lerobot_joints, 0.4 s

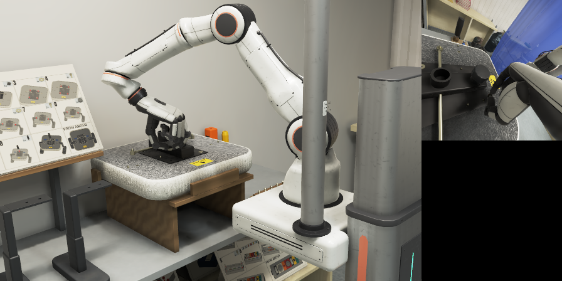R joints -23 31 86 -60 124 114, 533 112 290, -3 -4 -100, -66 -75 5, 0, tips 24 51 155, 26 82 157, 9 63 92, -14 60 82, -30 58 75. Torso joints 542. Base. Camera -692 1026 748, 72 -64 -27, -67 -74 -3
{"j1.pos": -23.1, "j2.pos": 31.1, "j3.pos": 85.7, "j4.pos": -59.7, "j5.pos": 124.3, "j6.pos": 113.7, "grip.pos": 0, "thumb_x.pos": 24.2, "thumb_y.pos": 50.7, "thumb_z.pos": 155.0, "index_x.pos": 25.5, "index_y.pos": 81.7, "index_z.pos": 157.2, "middle_x.pos": 8.8, "middle_y.pos": 63.1, "middle_z.pos": 92.3, "ring_x.pos": -14.1, "ring_y.pos": 60.0, "ring_z.pos": 82.5, "little_x.pos": -30.4, "little_y.pos": 58.4, "little_z.pos": 74.9, "t1.pos": 541.7, "forward.pos": 0.0, "left.pos": 0.0, "turn_left.pos": 0.0}

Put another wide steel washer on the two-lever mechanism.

{"j1.pos": -23.0, "j2.pos": 31.9, "j3.pos": 86.2, "j4.pos": -58.4, "j5.pos": 122.1, "j6.pos": 115.3, "grip.pos": 0, "thumb_x.pos": 24.5, "thumb_y.pos": 54.6, "thumb_z.pos": 153.5, "index_x.pos": 26.5, "index_y.pos": 78.8, "index_z.pos": 155.4, "middle_x.pos": 8.8, "middle_y.pos": 62.1, "middle_z.pos": 95.3, "ring_x.pos": -14.3, "ring_y.pos": 58.5, "ring_z.pos": 85.3, "little_x.pos": -30.3, "little_y.pos": 57.6, "little_z.pos": 76.7, "t1.pos": 541.7, "forward.pos": 0.2, "left.pos": -0.1, "turn_left.pos": 0.0}
